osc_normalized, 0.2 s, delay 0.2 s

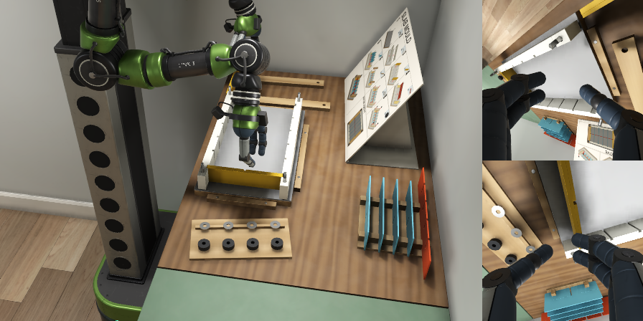R 349 -271 1010, 13 9 -99, 16 98 11, 22, tips 0 -20 145, 12 19 147, -12 19 147. L 263 127 1009, 5 -58 -81, 58 68 -45, 40, tips 0 29 146, 12 -28 147, -12 -28 147. Base. Camera 496 -1257 1833, -14 75 -64, 98 17 0

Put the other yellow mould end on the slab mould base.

[-0.002, 0.000, 0.001, 0.000, 0.000, 0.000, 0.64, 0.000, 0.000, 0.000, 0.000, 0.000, 0.000, 0.000, 0.000, 0.000, -0.087, 0.127, -0.101, 0.222, -0.085, -0.383, 0.36, 0.000, 0.000, 0.000, 0.000, 0.000, 0.000, 0.000, 0.000, 0.000, 0.000, 0.000, 0.000]
